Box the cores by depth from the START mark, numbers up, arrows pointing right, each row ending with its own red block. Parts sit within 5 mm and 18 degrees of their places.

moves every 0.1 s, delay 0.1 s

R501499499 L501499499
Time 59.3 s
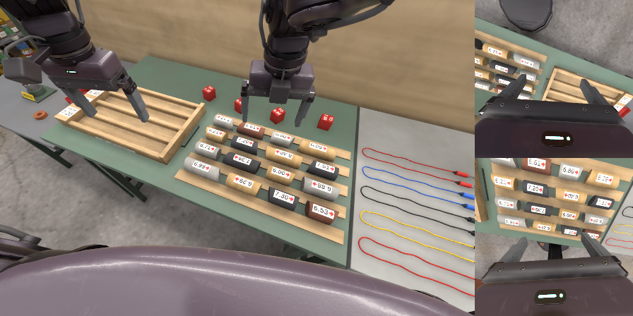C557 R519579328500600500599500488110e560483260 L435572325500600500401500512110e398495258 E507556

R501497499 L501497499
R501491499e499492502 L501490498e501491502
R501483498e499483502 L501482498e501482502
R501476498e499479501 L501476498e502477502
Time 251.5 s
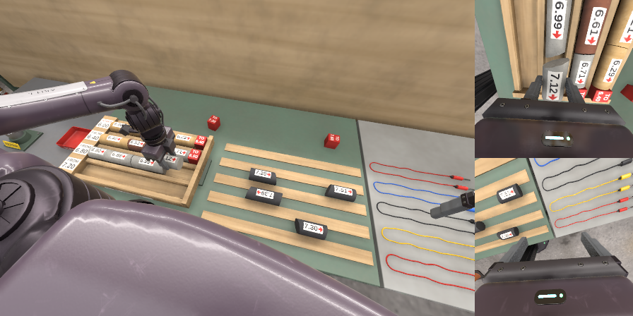C558 R621604273500600500590500456110e613508202 L439641337500600500523500597047e383552294 E526557

hold
L501498498
hold
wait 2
L500504499
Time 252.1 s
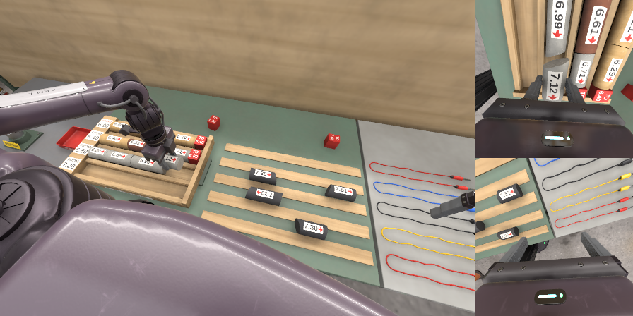C558 R621604273500600500590500456110e613508202 L439641337500600500523500597047e383552294 E526557

L499511499
L499516499
L500518499
L500518498
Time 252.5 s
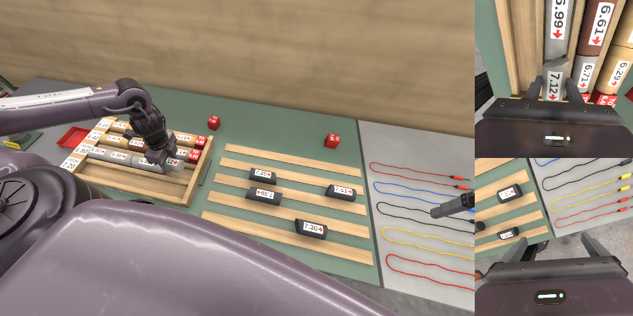C558 R621604273500600500590500456110e613508202 L439647337500600500523500597047e384553295 E526557

L500516499
L499513499
L498509499
L498505499
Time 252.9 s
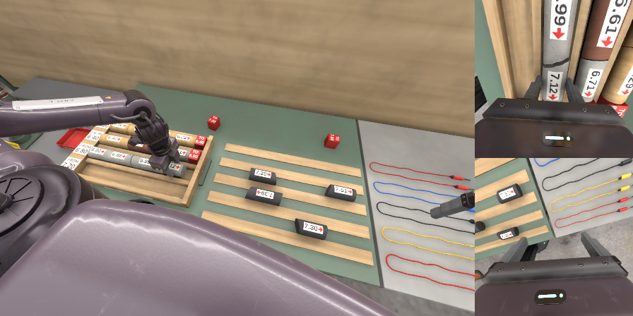C558 R621604273500600500590500456110e613508202 L439655337500600500523500597047e385553297 E526557

L498502499
L499500499
L499499499
L500499499
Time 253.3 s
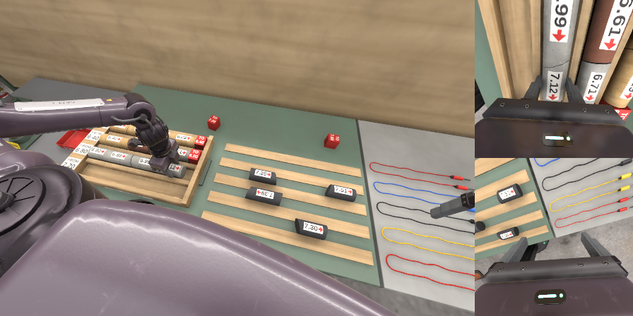C558 R621604273500600500590500456110e614508202 L438656337500600500523500597047e385553297 E526557

hold
hold
L500500499500500500516
hold
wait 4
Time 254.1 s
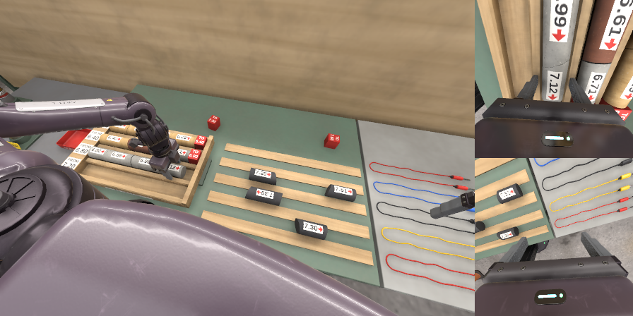C557 R621604273500600500590500456110e613508203 L438657337500600500523500597063e385553298 E526557

L499495499
L499488499
L501478500
L502467501
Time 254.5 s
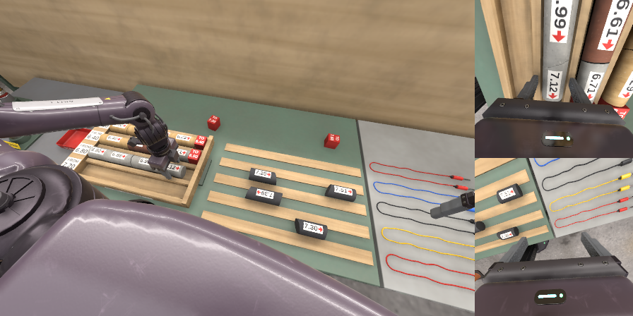C558 R621604273500600500590500456110e613508202 L438654337500600500523500597063e385553296 E526557

L504468506500501500500
L508480515500502500500
L514492526500503500500
Re500500503 L520498536500505500500e523495536
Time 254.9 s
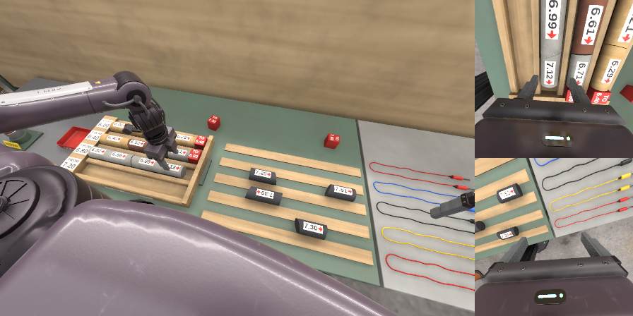C557 R621604273500600500590500456110e614508203 L440643341500600500525500597063e385552297 E526557

L523499544500506500500
L524498547501506501500
L525500545500505500500
L525498546501505500500
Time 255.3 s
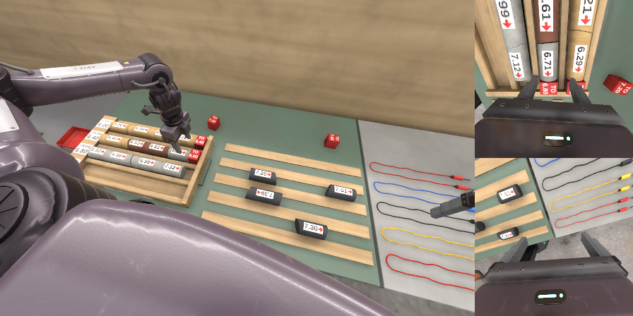C558 R621604273500600500590500456110e613508202 L449642359500600500533500595063e397550313 E526557

L525498546501506500500
L525500546500506500500e549498530
L525501547501506500500e552498527
L524502547501506500500
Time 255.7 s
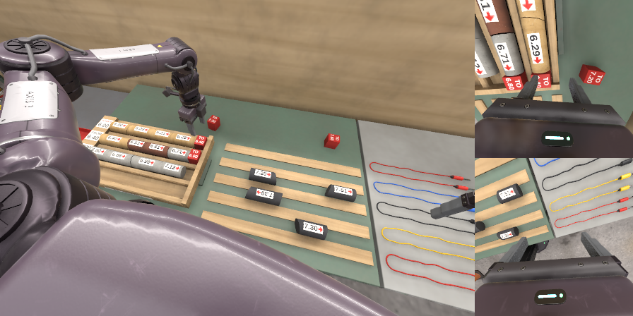C558 R621603273500600500590500456110e613508202 L461642380500600499541501591063e415549327 E526557

L521504540501505500500
L516506532501504500500
L510505522
L505502511501501500500
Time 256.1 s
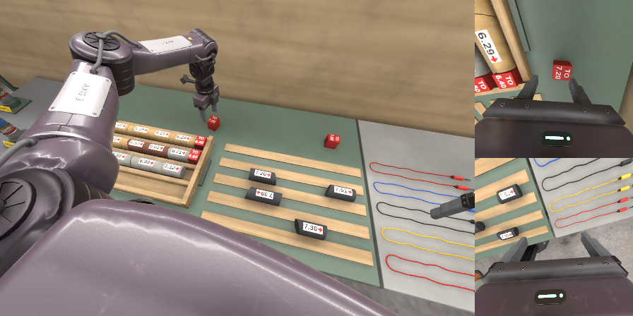C558 R621604273500600500590500456110e613508201 L470645398500600500548500588063e438552334 E526557

L501500503
L499500500
hold
hold
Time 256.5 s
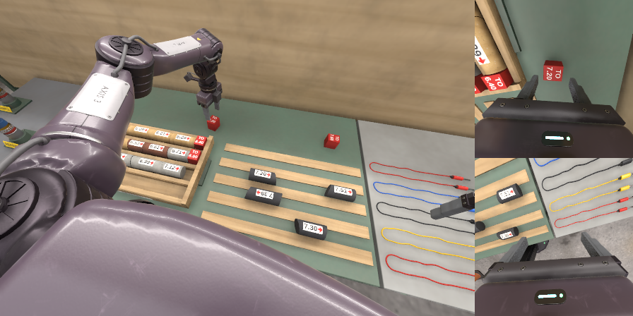C558 R621604273500600500590500456110e613508201 L472645402500600500549500587063e444553335 E526557

hold
hold
hold
L498499497
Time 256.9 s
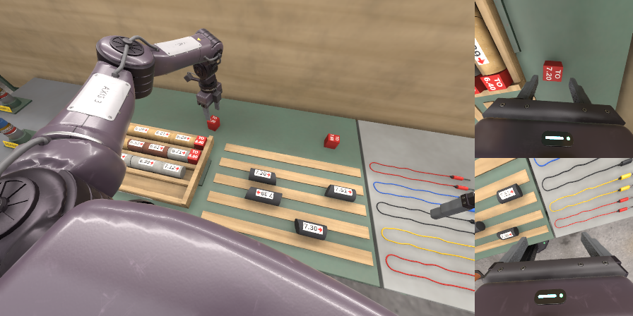C558 R621604273500600500590500456110e613508202 L472646402500600500549500587063e444553335 E526557

hold
hold
hold
L499507498
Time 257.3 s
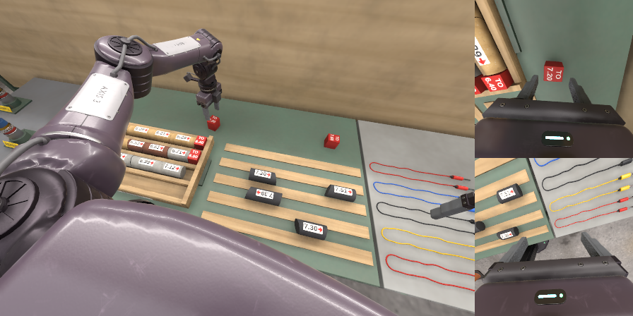C558 R621604273500600500590500456110e613508202 L472646401500600500549500587063e444553335 E526557

L499516497
L499521497
L499522498
L499520498
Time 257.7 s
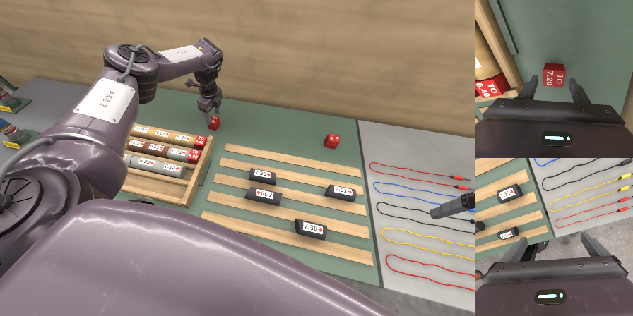C558 R621604273500600500590500456110e613508202 L471653401500600500549500587063e445557335 E526557

L499515498
L499509498
L500504498
L499501498
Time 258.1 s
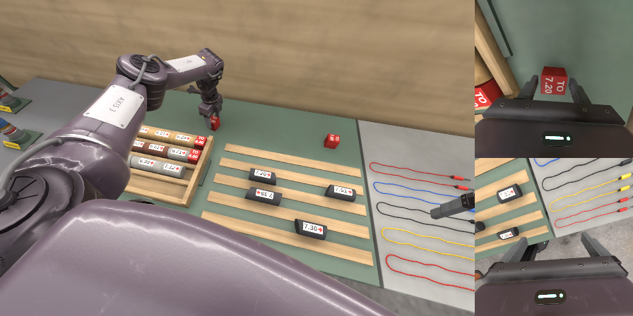C558 R621604273500600500590500456110e613508201 L471659401500600500549500587063e448561335 E526557

hold
hold
L499499498500500500467
hold
hold
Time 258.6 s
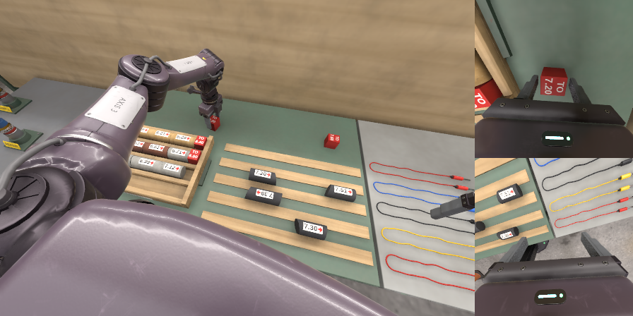C558 R621604273500600500590500456110e613508202 L471659401500600500549500587063e449562335 E526557

hold
hold
hold
hold
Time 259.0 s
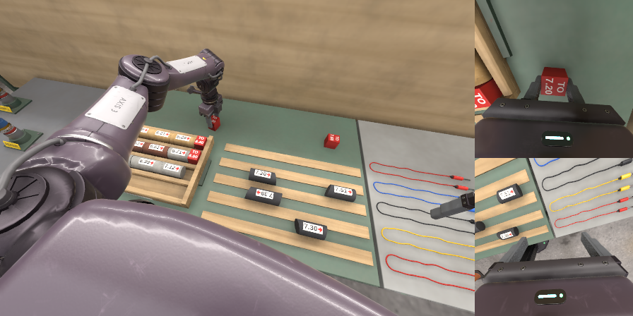C558 R621604273500600500590500456110e613508202 L471659401500600500549500587047e449562335 E526557

hold
L499496497
L499489497
L499476498
L499461497
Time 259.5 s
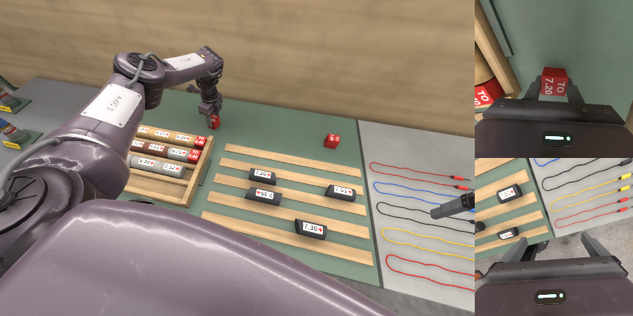C558 R621604273500600500590500456110e613508201 L471656401500600500549500587046e447560335 E526557

L498456492500499500500
L496464484500498500500
L492478474499497500500e469484495
L488490463499496500500e461485490
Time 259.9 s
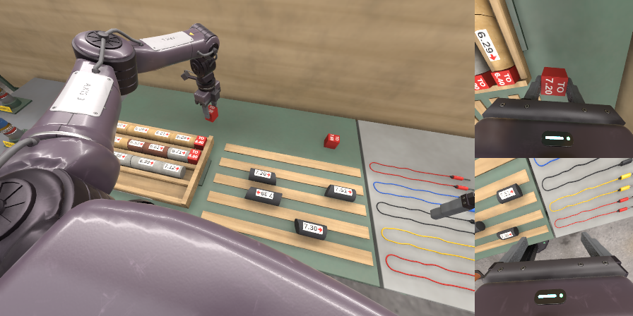C558 R621604273500600500590500456110e613508202 L470640397500600501547499588046e437551334 E526557

L486498454500495500500e457491486
L486500448500495500500e458497483
L486499446499494499500e459500480
L485500445499494500500e464502479
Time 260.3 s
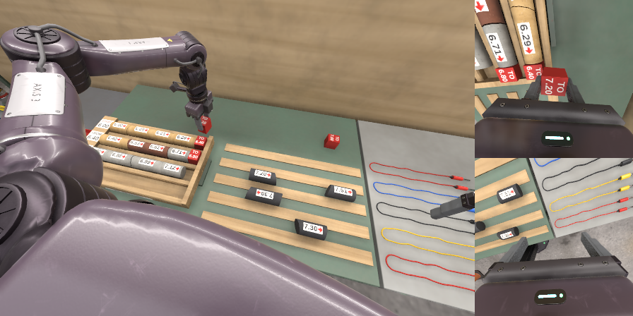C558 R621604273500600500590500456110e613508202 L465639377500600501540499592046e418546328 E526557

L486499446499494500500
L486500446499494500500
L486499447500495500500
L486500448499495500500
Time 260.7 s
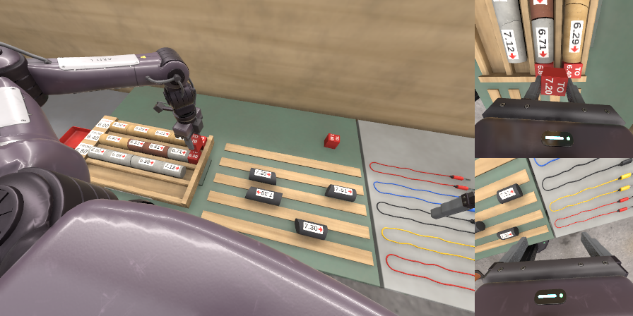C558 R621603273500600500590500456110e613508202 L458639353500600501531499595046e401548317 E526557

L487500454499495500500
L490501463500496500500
L493502474500497500500
L496502485
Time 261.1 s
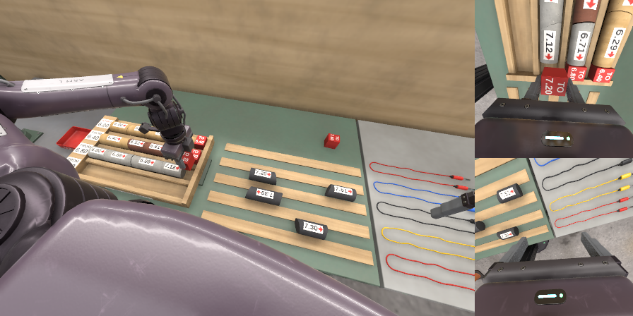C557 R621603273500600500590500456110e613508202 L454639335500600501524499597046e391551306 E526557

L498501494
L500500498499500500500
L500499499
hold
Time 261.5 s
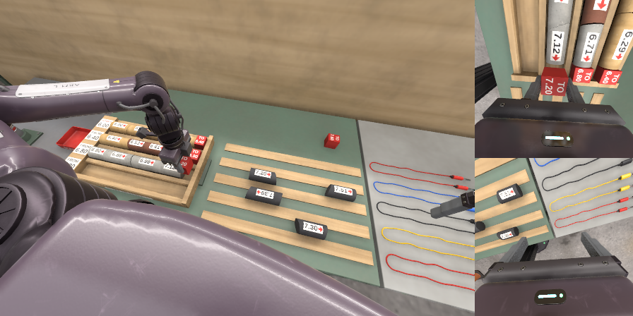C558 R621603273500600500590500456110e613508202 L453640333500600500523500597046e389551303 E526557

hold
hold
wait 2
L501499500
hold
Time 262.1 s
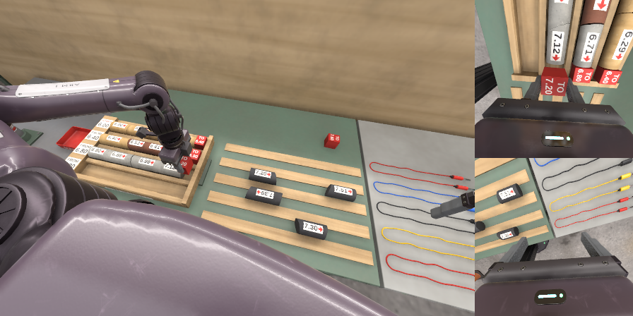C558 R621603273500600500590500456110e613508202 L453640333500600500523500597046e389551304 E526557

hold
hold
L498506499
L498512499
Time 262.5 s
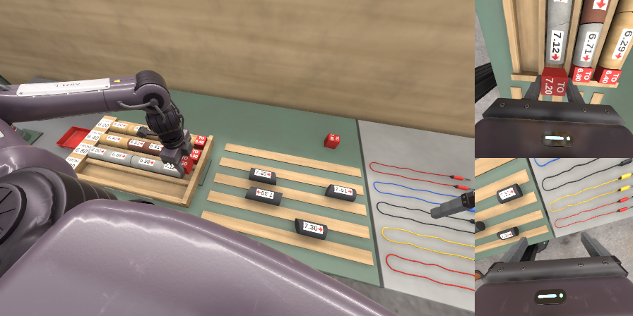C558 R621603273500600500590500456110e613508202 L453640333500600500523500597046e389551304 E526557

L499517500
L499520500501500500500
L500520499
L500518499
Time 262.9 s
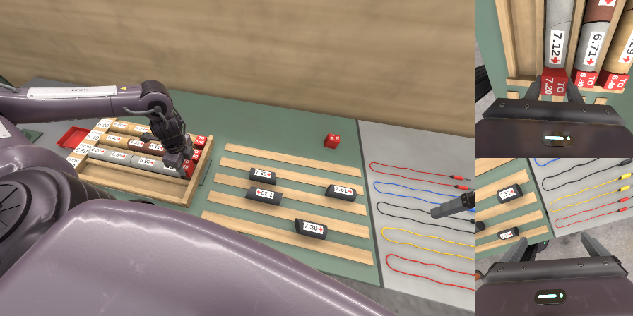C558 R621603273500600500590500456110e613508202 L453647333500600500523500597046e390552305 E526557

L500514499
L499510499
L500506499
L500504499
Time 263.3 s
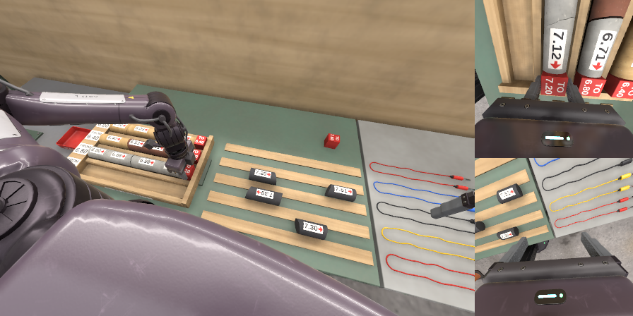C558 R621603273500600500590500456110e613508202 L453654333500600500523500597046e391553307 E526557

hold
L500500499
hold
hold
L500499499500500500517
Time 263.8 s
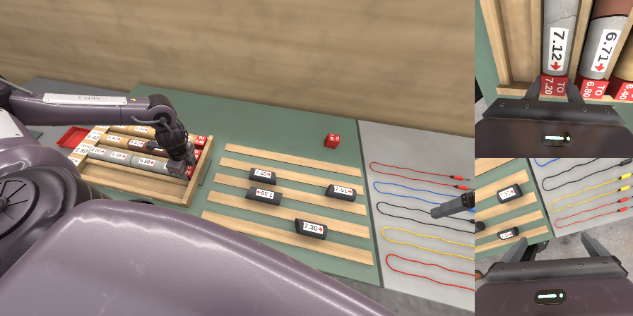C558 R621603273500600500590500456110e613508202 L453655333500600500523500597046e392553307 E526557

Le501496504
hold
hold
hold
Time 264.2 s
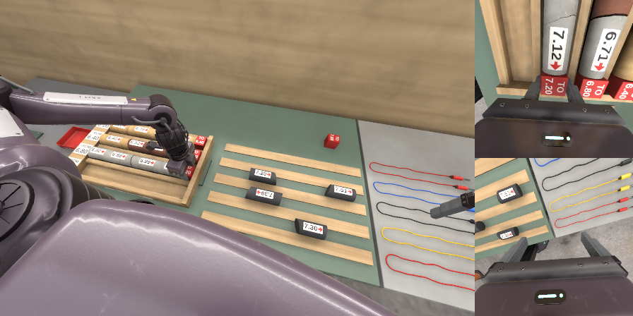C558 R621604273500600500590500456110e613508202 L453656333500600500523500597053e392553308 E526557

hold
L499498499
L499493499
L500485499
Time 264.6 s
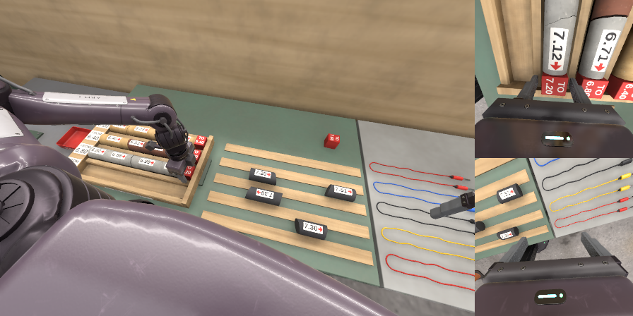C558 R621604273500600500590500456110e613508202 L453655333500600500523500597063e392553308 E526557

L502474499
L504468499
L512476499
L522488499
